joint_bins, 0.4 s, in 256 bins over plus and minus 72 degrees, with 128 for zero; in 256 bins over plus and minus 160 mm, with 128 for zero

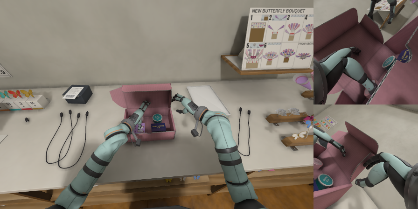R joints 19 14 0 115 63 -53 -12, 543 -133 963, 60 43 -67, 55 39 74, 44, tips 13 11 104, 17 67 106, 3 68 105. L joints 24 14 -26 105 18 -39 22, 550 20 891, 58 -34 -74, -64 38 -67, 81, tips 12 32 89, 18 -110 89, 3 -110 91. Torso joints 239. Base. Camera 144 -8 1368, 71 -6 -70, -7 -100 1

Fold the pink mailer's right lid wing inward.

127 115 118 125 95 146 133 139 128 128 128 128 128 128 128 128 128 128 128 128 128 128 128 128 255 124 128 127 128 128 128 128 128 128 128 128 128 128
